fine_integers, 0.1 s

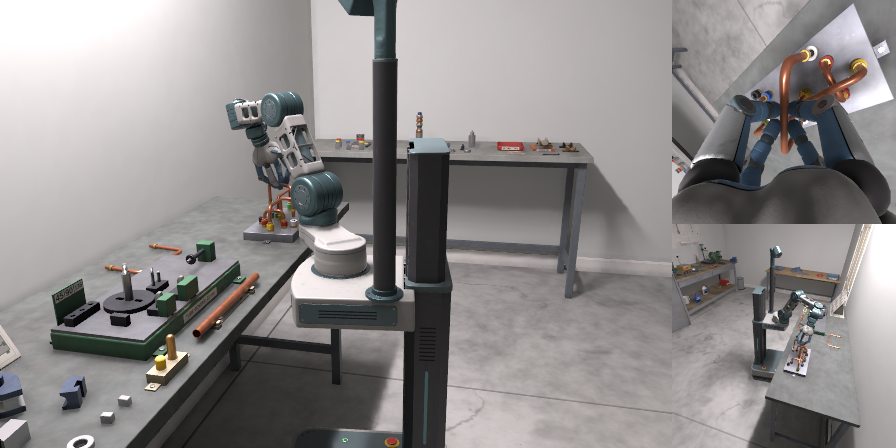R 326 -510 177, -28 -29 -92, 96 -4 -28, 17, tips 0 -17 157, 18 0 158, 0 18 157, -18 0 158. Base. Camera -96 1363 606, 12 -95 -29, -99 -11 -2
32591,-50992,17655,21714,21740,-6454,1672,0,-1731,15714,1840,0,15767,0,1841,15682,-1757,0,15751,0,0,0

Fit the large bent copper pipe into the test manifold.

32617,-50620,17327,21605,21764,-6340,217,0,-595,15179,-121,0,14793,200,141,14782,2,0,14845,0,0,-3
